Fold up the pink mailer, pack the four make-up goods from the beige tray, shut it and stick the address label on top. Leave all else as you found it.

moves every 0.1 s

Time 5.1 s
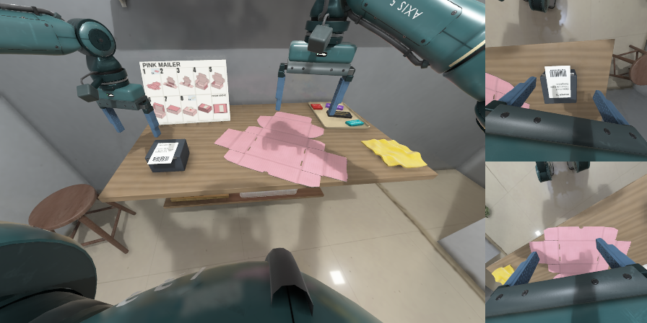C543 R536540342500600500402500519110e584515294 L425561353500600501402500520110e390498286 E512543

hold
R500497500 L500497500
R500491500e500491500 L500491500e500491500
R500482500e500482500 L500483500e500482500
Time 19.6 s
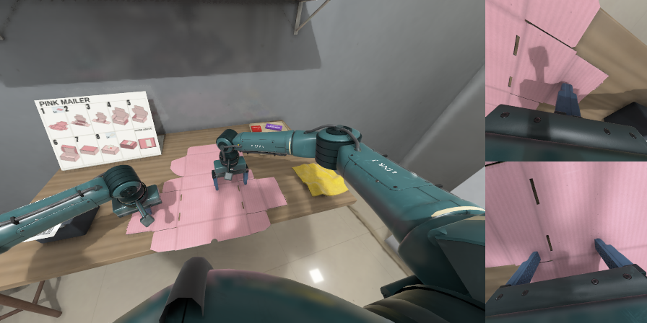C541 R488624358500600500403500474105e553552326 L419621327481596521413493451000e380562259 E486541

L530486482502505500500e500497502
L537497477504507499500e502502502
L540504474505509499500
L543507471504509500500
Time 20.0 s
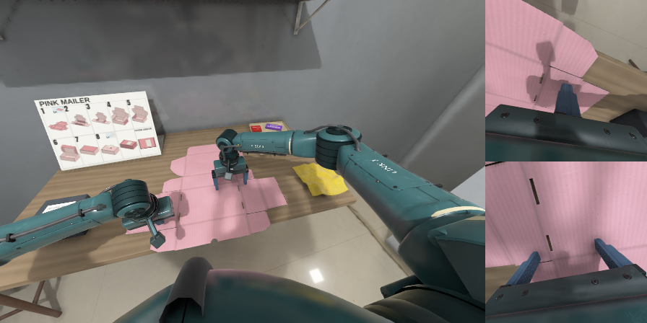C541 R488624359500600500403500474105e553552326 L436618316484594529408496461000e381563260 E486541

L543507471504509500500
L542507472505510499500
L542508472505510499500
L543507472505509500500e521518514
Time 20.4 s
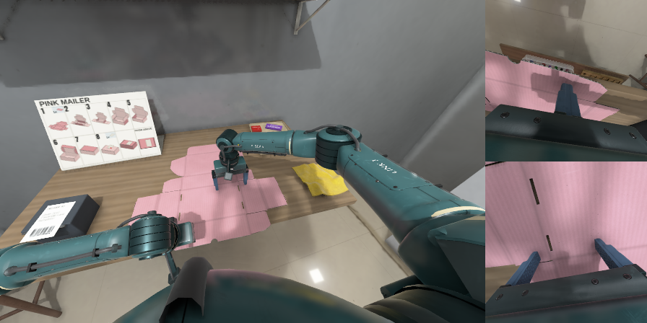C541 R488624359500600500403500474105e553552326 L455621303489592538403499474000e387570264 E486541

L540507473504509500500
L525504483503506499500
hold
hold
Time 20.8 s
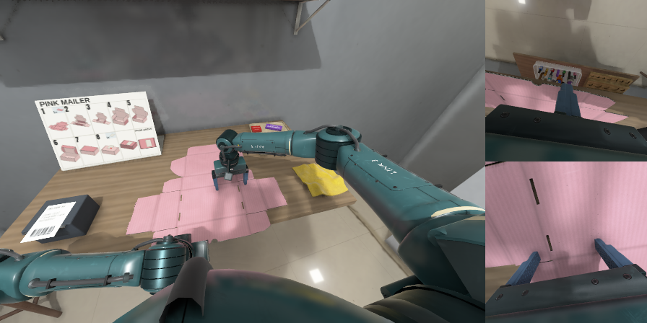C541 R488625359500600500403500474105e553552326 L464622297492590542402500481000e393576267 E486541

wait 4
L500501501
hold
L500501501
hold
hold
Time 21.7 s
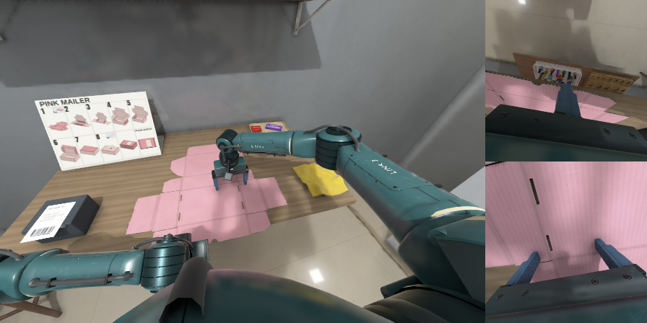C541 R488625358500600500403500474105e553552326 L463623298492590542402501481000e393576267 E486541

R500507501 L499515501499499501500
R500511500 L498527502499498501500
L498520508
R500511500500500500500 L497505514
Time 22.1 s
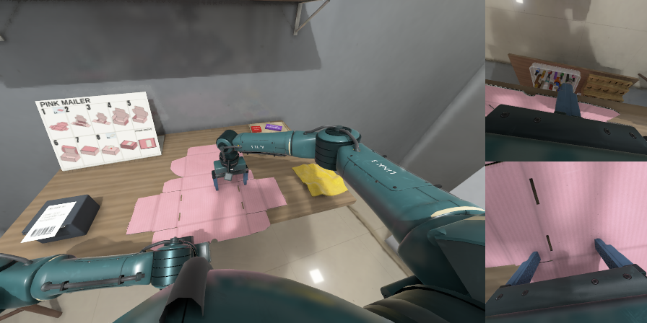C541 R488625359500600500403500474105e553552326 L463630300491591541402499480000e394578266 E486541

L497490513e497491506
L498481509e497488508
L498474512
L498471516
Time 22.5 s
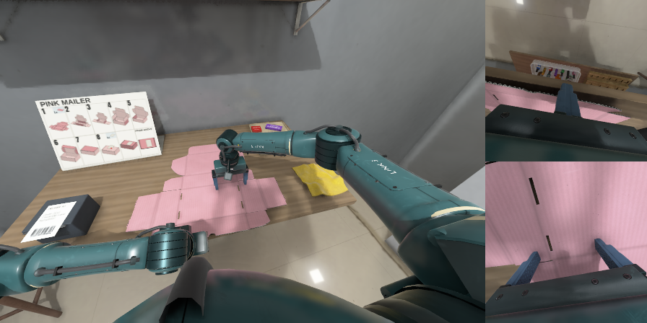C541 R487624359499600501403499475105e553552326 L462622303491591540402499480000e393574269 E486541

L495471522499500499500
R501512498 L492474527495500499500
L488481532489500498500
L484487535484500497500
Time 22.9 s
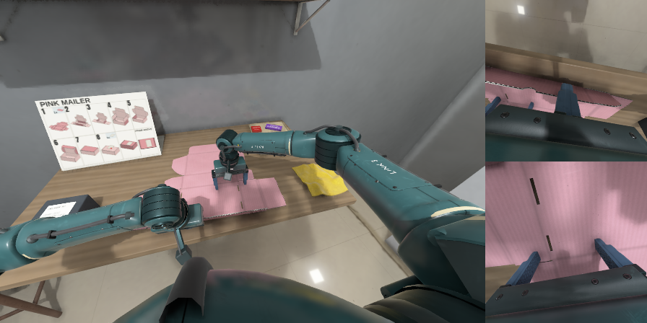C541 R487625359499600501403499476105e553552326 L459613312493594532402499480000e392567272 E486541

L483494535482499496500
L484501531483499496500
L487506526485500497500
L490507520487500497500
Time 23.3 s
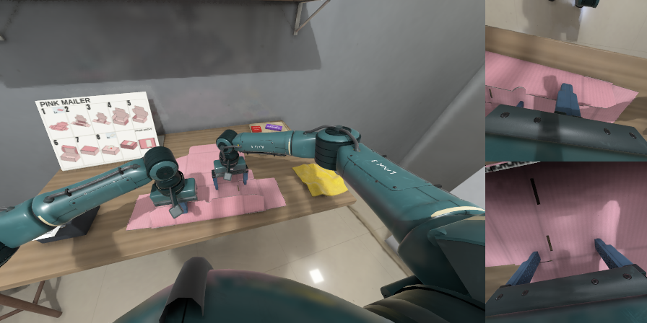C541 R487625359499600501403500476105e553552326 L453613324498600507402500479000e393564276 E486541

L495506512492500498500
L496503503
L490499489e488496491
L482497476
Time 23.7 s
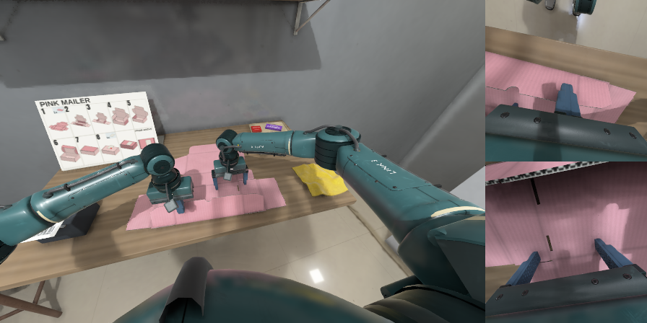C541 R487625359499600501403500476105e553552326 L450613324500600500402500480000e393563275 E486541

L478495470
L475496468
L463504467
L453511471
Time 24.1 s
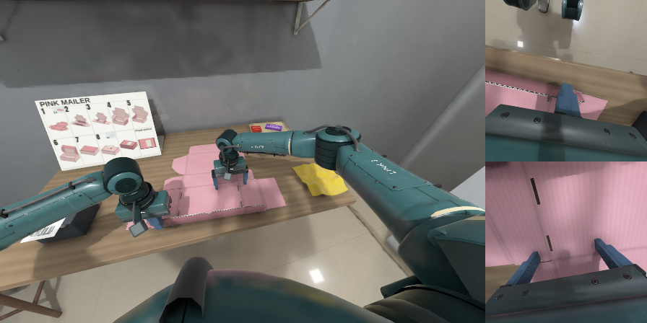C541 R487624359499600501403499476105e553552326 L438612311500600501402500479000e381561262 E486541

L464512499
L484510530499500500500
L504511543500500497500
L517512538501500492500e516506522
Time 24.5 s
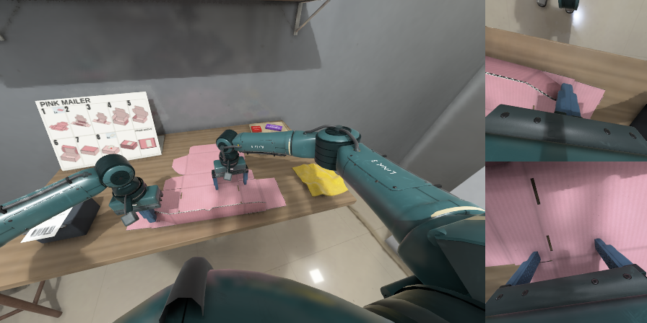C541 R487625359499600501403500476105e553552326 L428616318502600501402502479000e380562260 E486541

L530516526502501487500
L537518517502501484500
L538515513503501481500
L536507512504500480500
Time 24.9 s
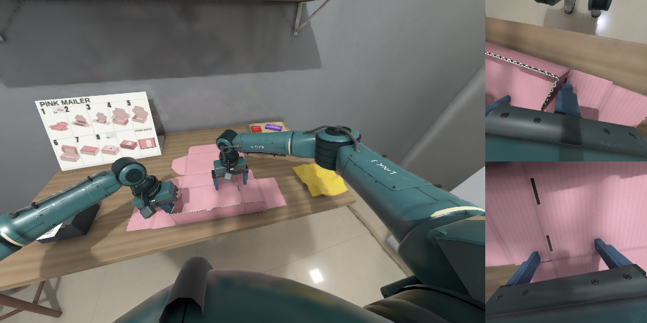C541 R487625359499600501403500475105e553552326 L444622327528596506406529480000e385567263 E486541

L538506507504500479500
L537506502504500480500
L523504500503500488500
L505500503501500497500
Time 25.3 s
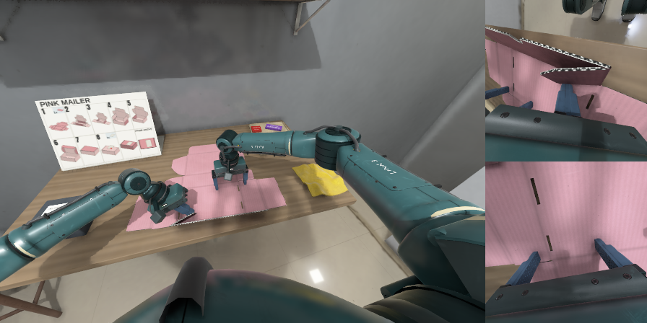C541 R487625359499600501403500475105e553552326 L456623328548587510415549482000e387574261 E486541

L484493517499500507500
L467488531497500514500
L458488537496500517500
L453492536496500518500
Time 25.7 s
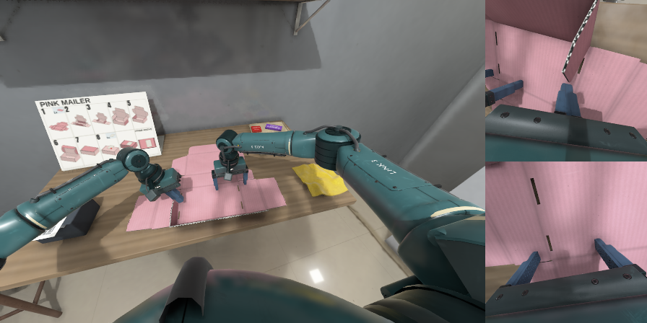C541 R487625359499600501403500475105e553552326 L441619340530595506407531481000e390568269 E486541

L451499532497500517500e511479524
L448504531497500517500
L447506530497499516500
L452507527497499515500
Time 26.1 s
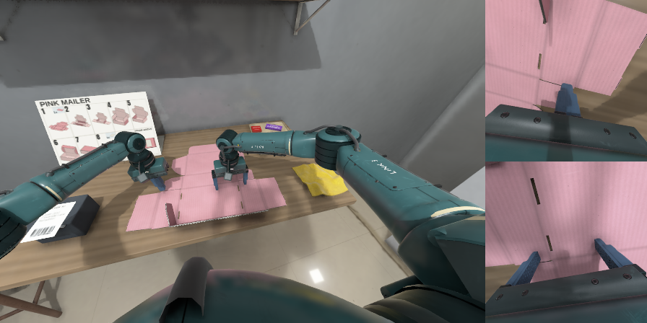C541 R487625359499600501403500475105e553552326 L420620353508600502403508479000e395560279 E486541

L466510519498500511500
L482514511499501506500
L492517505
L498517502
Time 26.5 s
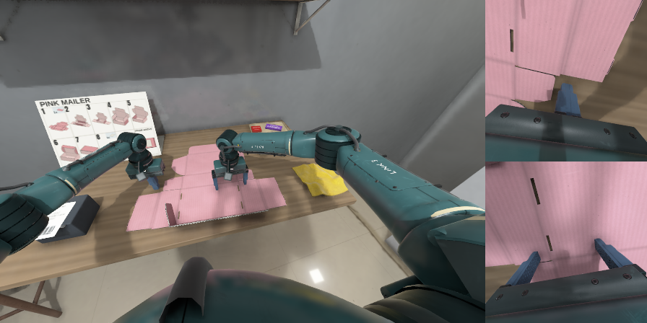C541 R487625359499600501403500475105e553552326 L413625357500600500402500480000e401560284 E486541

L500511501
L500505501
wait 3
L504505503
L509504505500501500500
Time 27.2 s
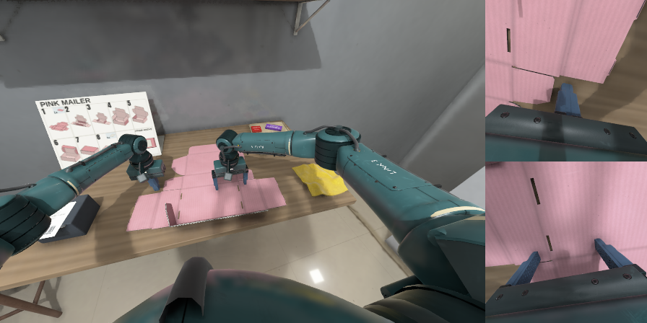C541 R487625359499600501403500475105e553552327 L413626357499600500402499480000e402561284 E486541

L513503508500502500500
L513503508500502499500
L509503505
L505501502
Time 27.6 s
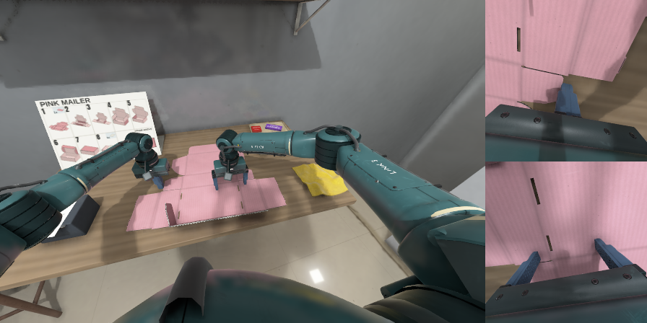C541 R487625359499600501403500475105e553552326 L416626359499600500402499482000e405560286 E486541

L504495502
L505488502
L509481503
L513477503
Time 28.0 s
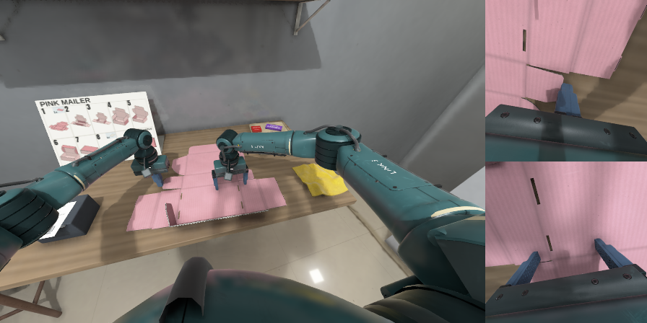C541 R488625359499600501403500475105e553552326 L417621359499600500402499481000e405559286 E486541

L521477505501501495500
L528479506502501491500e500492503
L536486507502501487500
L541496508503501484500
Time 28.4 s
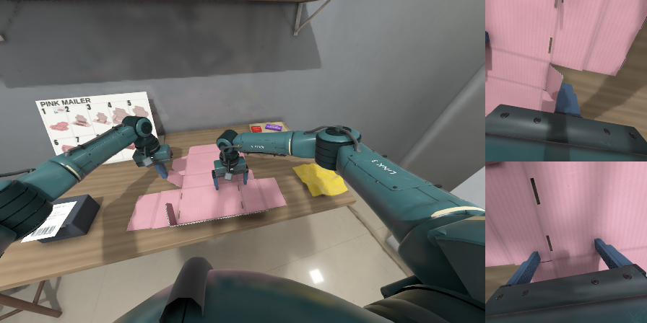C541 R488625360499600501403500475105e553552327 L424612361506600502402507482000e405555287 E486541

L538504508503500483500
L534510507503500483500
L530517506502500484500
L523522505502500486500
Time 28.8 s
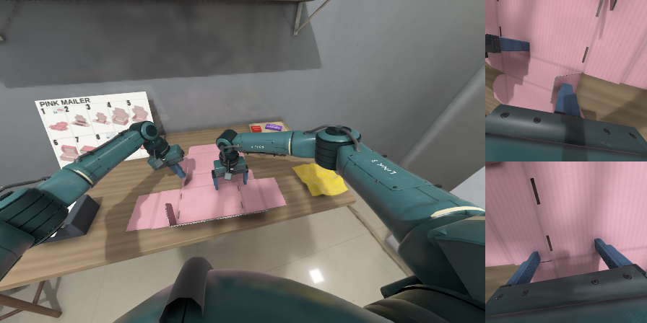C541 R487625359499600501403500475105e553552326 L441615364533594506407533483000e408561287 E486541

L516522504502500489500
L510518503501500492500
L505510502501500495500
L501502499500500500519
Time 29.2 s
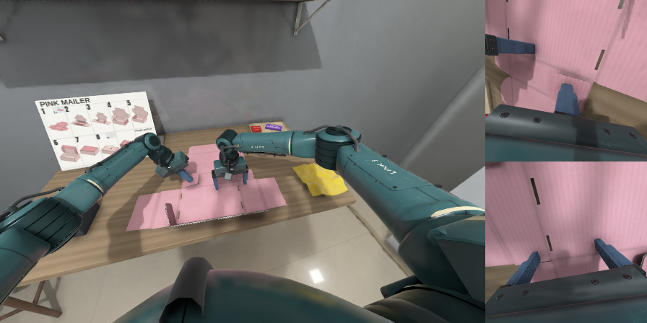C541 R487625359499600501403500475105e553552326 L446622364545589508412545484000e411566286 E486541

L498488489499500507500
R503508497499500499460 L496477478497500514540e476487492
R512489491499503500500 L500478473497500516533e478485493
R524469483499506500460 L507487473497500516540e489488499
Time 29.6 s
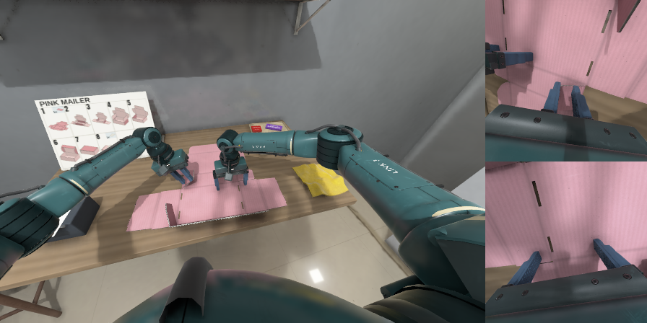C541 R490623357500600499403500476096e556551326 L446614356529595506406530483027e403562283 E486541

R531455476501506500460 L517500473496500516540
R535457468500504500460 L523510475497500516540
R537462464499502500460 L524517478497500514540
R538465461499500500460 L521518482497500511540
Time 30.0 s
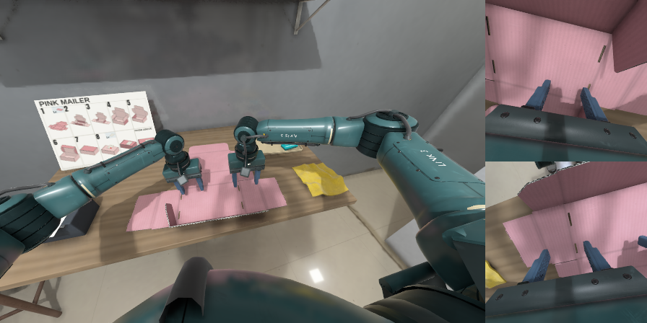C541 R504606345500600500402500482060e576542324 L454617346507600502402507482063e406562285 E486541

R536474457500500500460 L514521488498500507533
R531486454499500500460e536489484 L506523495500500503500
R523503452499500499460e527497486 L501523499500500501500
R516517454499500499467 L500521500
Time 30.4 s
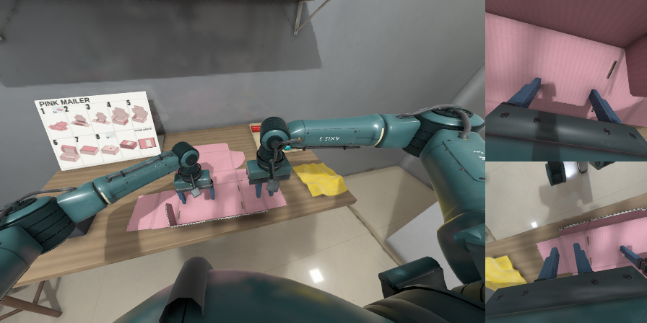C541 R518600326500600501402500482024e592538318 L458625343500600501402500482096e410565286 E486541

R508533473 L499520500
R501540495
R498529504
R499510503500500500500
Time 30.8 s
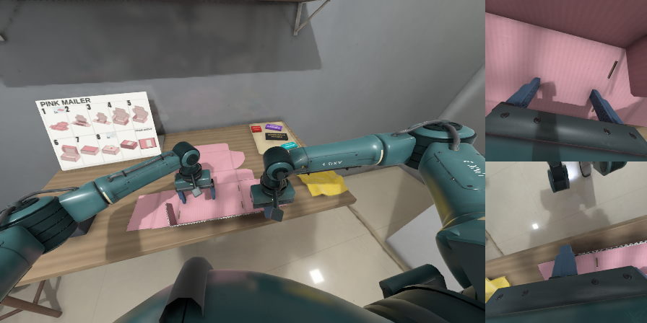C541 R519613319500600500402500482000e593545317 L458625344500600501402500482096e410565287 E486541

hold
hold
hold
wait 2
R499502504
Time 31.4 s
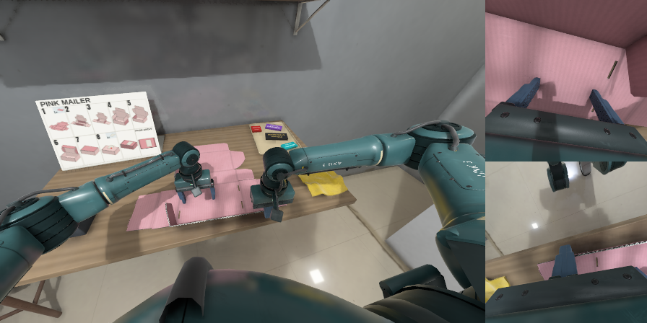C541 R519613319500600501402500482000e593545317 L458625344500600501402500482096e410565287 E486541

hold
R499501503
hold
hold
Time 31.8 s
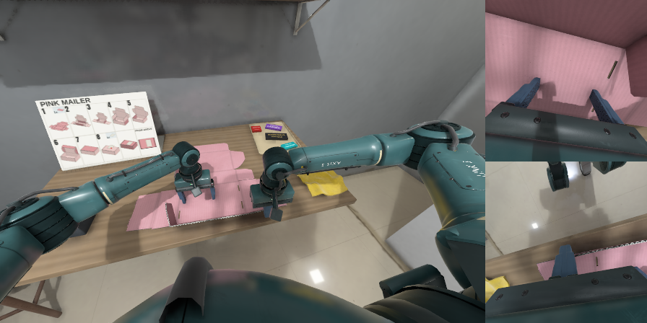C541 R519613320500600500402500482000e593545317 L458625344500600501402500482096e410565287 E486541

R497503514
R495505525
R494506530
R492507530499500501500
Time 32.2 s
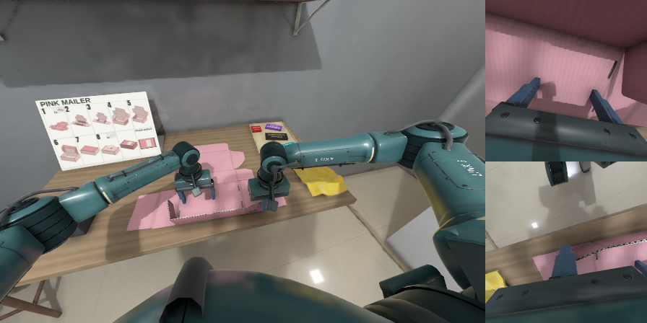C541 R518614328500600500402500482000e591545319 L458625344500600501402500482096e410565287 E486541

R482510528499500504500
R472513525498500508500
R464515515497499513500
R462517504496499516500
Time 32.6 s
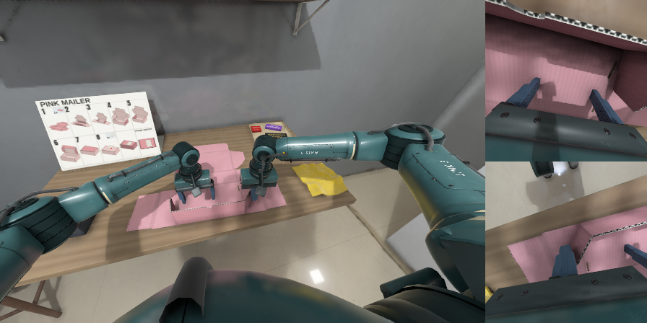C541 R507618337488599498402488482000e585549321 L458625344500600501402500482096e410565287 E486541

R463512502497500518500
R463508499497500520500
R463507493496500521500e499516496
R466507489496500520500
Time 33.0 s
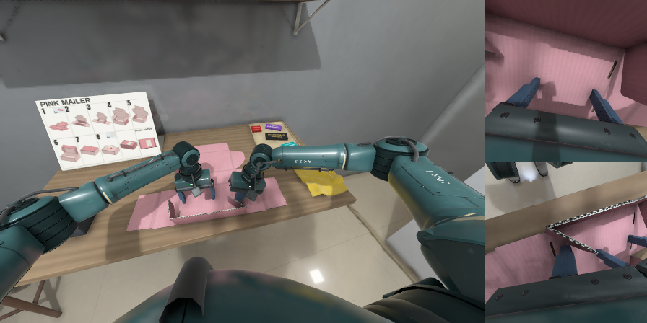C541 R491621335461592492410460484000e584556320 L458625344500600501402500482096e410565287 E486541

R479504492498500512500
R494502501
R508494522501500493500
R519488542502500485500
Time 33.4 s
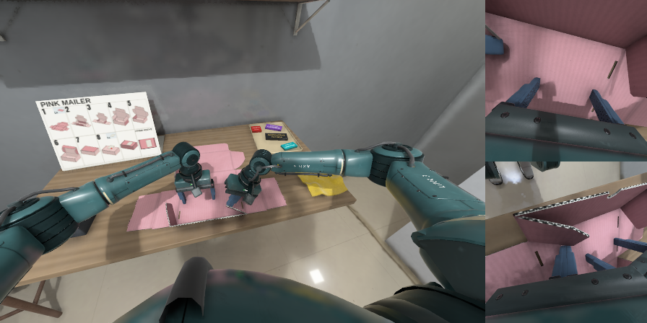C541 R488621337455589492413454484000e583558320 L458625344500600501402500482096e410565287 E486541

R526488551503500483500
R530494551503500483500
R534500550502500483500
R536504548502500483500
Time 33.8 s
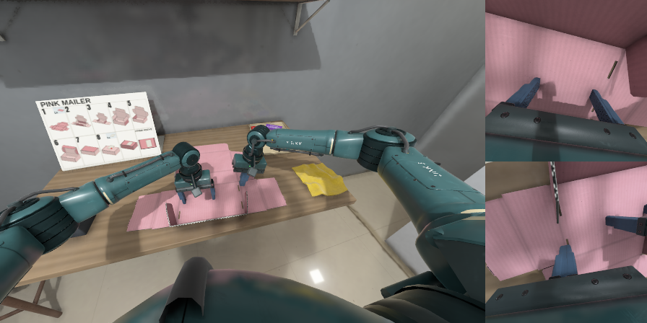C541 R500617358478597496404478482000e576551324 L458625344500600501402500482096e410565287 E486541

R537507547503501484500
R535508543503500485500
R525512530502500489500
R513515517501500494500
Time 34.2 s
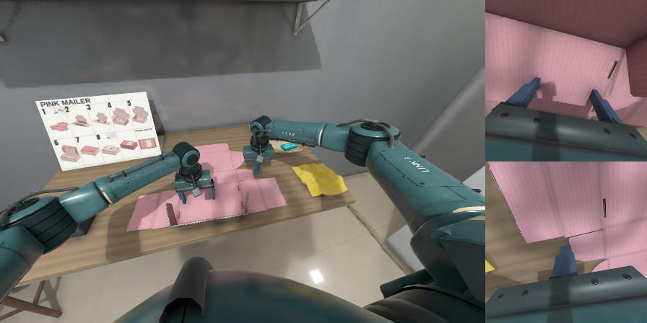C541 R514620374498600499402498482000e569549326 L458625344500600501402500482096e410565287 E486541

R505519508
R501517504
R500512502
hold
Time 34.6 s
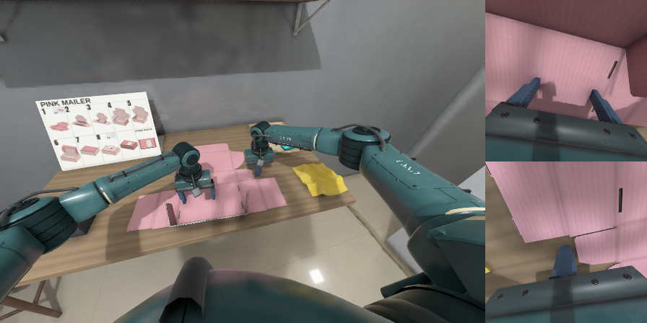C541 R515625376500600500402500482000e567552326 L458625344500600501402500482096e410565287 E486541

hold
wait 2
R492504501
R487503501
R487503501
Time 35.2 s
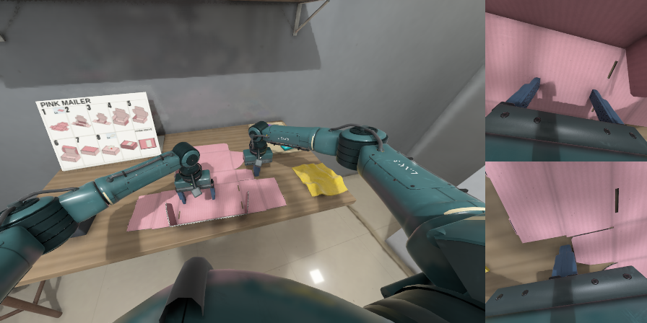C541 R513625376500600500402500482000e565552326 L458625344500600501402500482096e410565287 E486541

R494502501
R495496501
R494488501
R490481500
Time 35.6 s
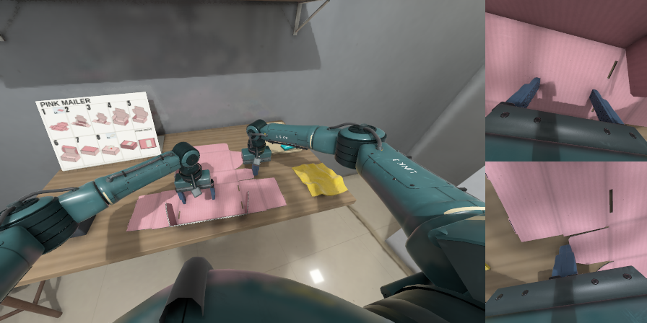C541 R513624376501600500402501482000e565551326 L458625344500600501402500482096e410565287 E486541

R485478500500500502500
R478479498499501505500
R470481497498502509500
R463488495497503514500
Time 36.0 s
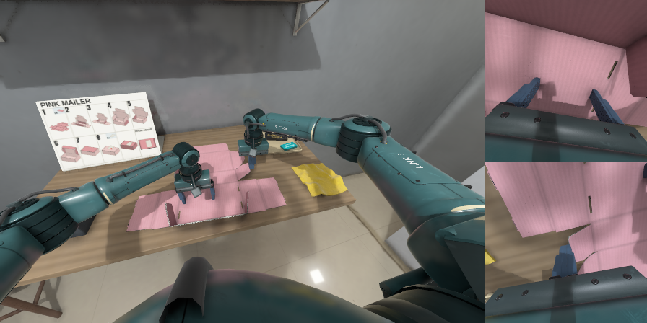C541 R508614375498600500401498483000e564547327 L458625344500600501402500482096e410565287 E486541

R458497494496503517500
R463505495496504517500
R465510496496504516500
R471519496496504515500
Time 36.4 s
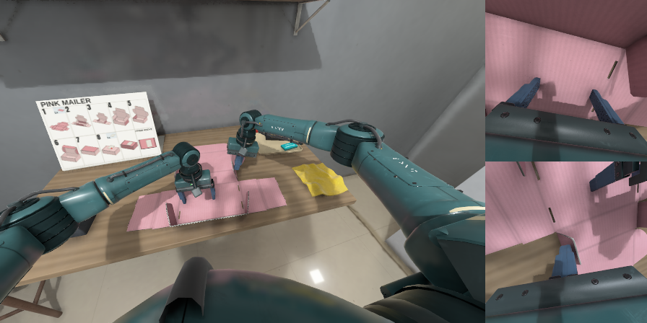C541 R490612372472596495405472490000e562551327 L458625344500600501402500482096e410565287 E486541

R476523497496503514500
R484523499497503511500
R490519501498502508500
R495513502
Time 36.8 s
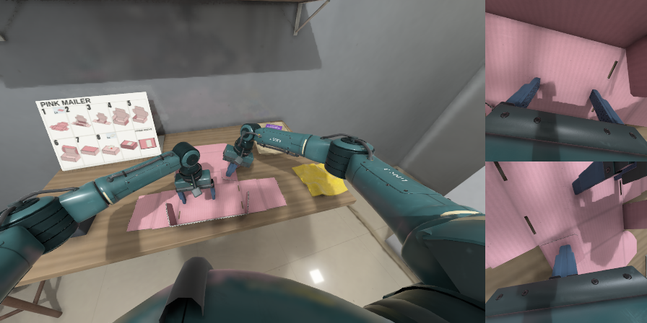C541 R483620370457590492410457495000e561559325 L458625344500600501402500482096e410565287 E486541

R499503502499502500526
R506482504497511493500
R513464505494521487540e506467507
R514460506493524486537
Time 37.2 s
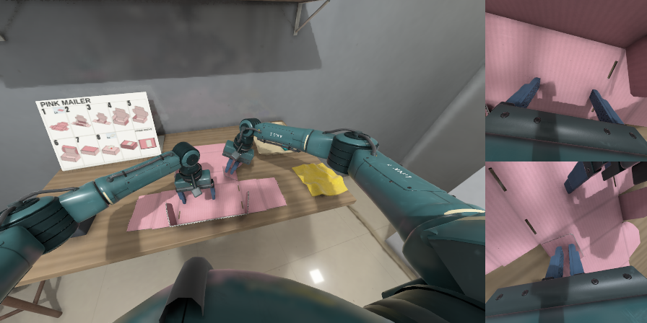C541 R485613371463593495407464512016e562553326 L458625344500600501402500482096e410565287 E486541

R512468505493523487540
R510479505494526488534
R508489506494530488540
R508497507493538487535
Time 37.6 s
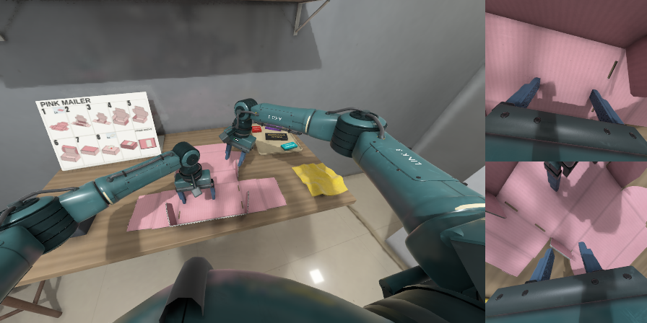C541 R490602372480598498415484550052e560543328 L458625344500600501402500482096e410565287 E486541

R508501508493544486539
R508505507493544487500
R506508506494539488525
R504511505496530491500
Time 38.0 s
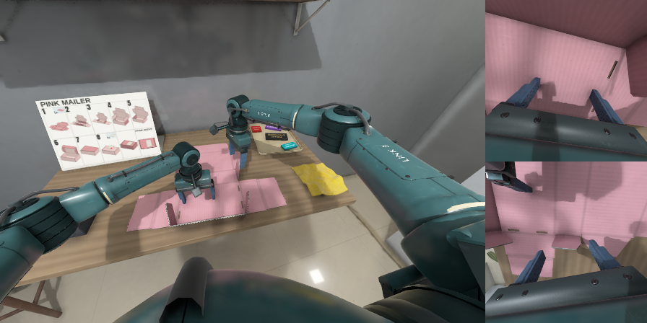C541 R494603375497600495459504591088e551541328 L458625344500600501402500482096e410565287 E486541

R502515503497520495500
R502525502498512497500
R501531502498508498500
R499523502
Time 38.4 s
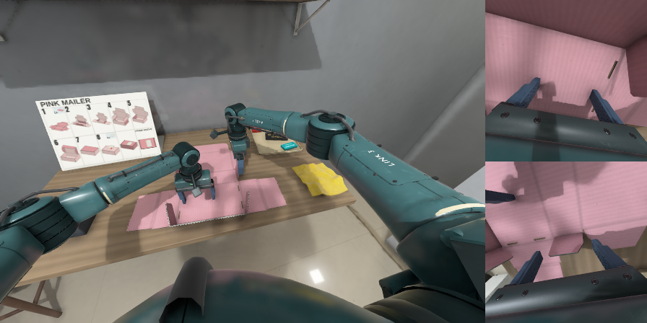C541 R494612375502600492481509598095e545546327 L458625344500600501402500482096e410565287 E486541

hold
R500502502500500500500
hold
hold
